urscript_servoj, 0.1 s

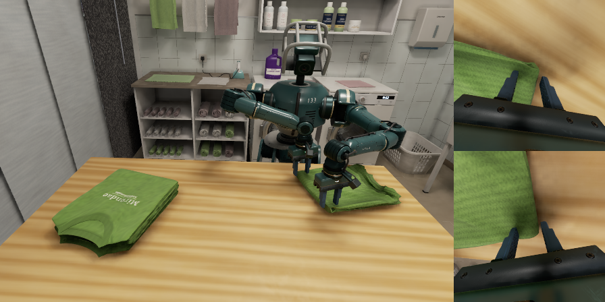R joints 106 9 -104 103 -74 72 62, 357 47 39, -4 7 -100, 46 -89 -8, 43. L joints 90 25 -87 74 88 -98 -104, 542 143 37, -4 8 -100, 45 -89 -9, 42. Torso joints 257. Base. Camera 1345 -42 621, -86 -20 -46, -24 97 2
servoj([1.8529, 0.1635, -1.8074, 1.8027, -1.2953, 1.2567, 1.0886]) # right
rq_move(155) # right
servoj([1.5630, 0.4294, -1.5177, 1.2901, 1.5290, -1.7047, -1.8169]) # left
rq_move(158) # left
set_torso([0.257])
set_base([0.000, 0.000, 0.0000])

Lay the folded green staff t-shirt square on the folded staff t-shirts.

servoj([1.8467, 0.1619, -1.8135, 1.8032, -1.3030, 1.2505, 1.0906]) # right
servoj([1.5563, 0.4295, -1.5197, 1.2903, 1.5246, -1.6988, -1.8167]) # left
set_base([0.000, 0.000, -0.0001])
